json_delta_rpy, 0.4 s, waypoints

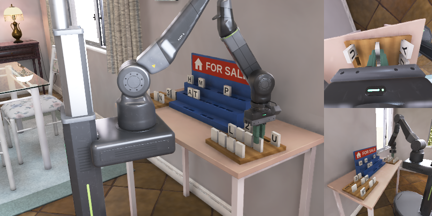R 482 -173 841, 0 0 -100, -99 -15 0, 11. Base. Camera -203 -1191 1391, 28 90 -33, 95 -31 -5

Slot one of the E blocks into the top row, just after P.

{"arm": {"position": {"x": 3.2, "y": 0.9, "z": 48.1}, "rotation": {"roll": -0.4, "pitch": -0.4, "yaw": 3.8}, "grip": 0.00}, "base": {"forward": -0.1, "left": -0.2, "turn_left": 0.0}}
